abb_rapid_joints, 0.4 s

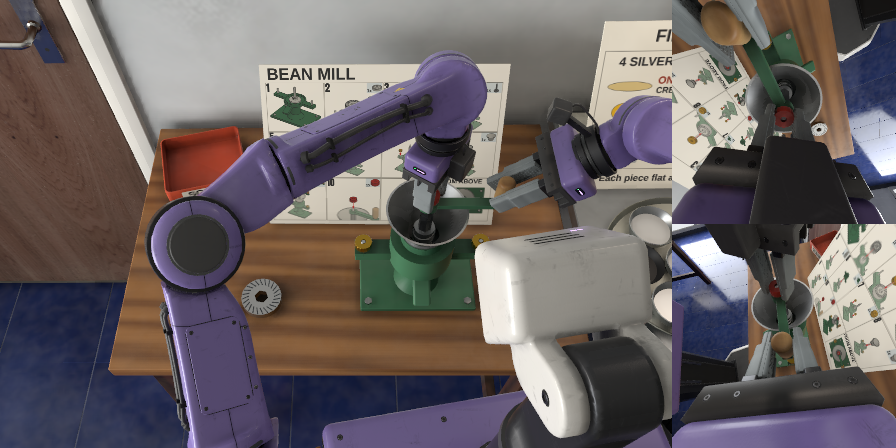R joints 151 69 45 122 -18 -61 151, 431 -133 265, 13 75 -64, 98 -18 0, 27. L joints 129 10 75 83 -17 -108 -32, 448 -35 261, 0 0 -100, -72 70 0, 26. Torso joints 627. Base. Camera -34 160 979, 54 -6 -84, -16 -99 -3
T_ROB_R: MoveAbsJ [150.5,68.9,45.0,122.3,-17.6,-60.7,150.7], vmax, fine, tool0;
T_ROB_R: g_MoveTo 26.5;
T_ROB_L: MoveAbsJ [129.0,9.5,75.0,83.0,-16.7,-107.8,-32.0], vmax, fine, tool0;
T_ROB_L: g_MoveTo 26.4;
Set_torso [626.8];
Set_base [0.0,0.0,0.0];

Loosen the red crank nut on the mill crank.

T_ROB_R: MoveAbsJ [150.6,68.9,45.0,122.3,-17.6,-60.7,150.7], vmax, fine, tool0;
T_ROB_R: g_MoveTo 0.0;
T_ROB_L: MoveAbsJ [142.4,4.0,59.1,83.1,-5.3,-96.2,17.3], vmax, fine, tool0;
T_ROB_L: g_MoveTo 0.0;
